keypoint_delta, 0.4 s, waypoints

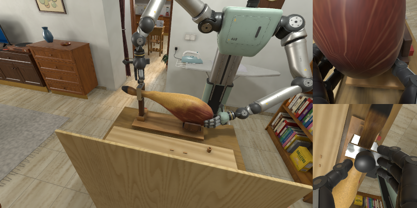R -83 401 801, 1 100 2, -22 -2 98, 43, tips 0 -31 145, 23 29 146, 0 30 147, -23 29 146. L 345 633 698, -95 31 -1, 10 33 94, 83, tips 0 52 144, 23 -61 147, 0 -49 147, -23 -28 146. Base. Camera 746, 2 59 81, 100 -4 0

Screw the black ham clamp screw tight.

R503501501538500534451500465t500500500i500499500m500500500r500500500 L499499501499494485502504513t500488500i500507501m500506500r500502500 B500500500
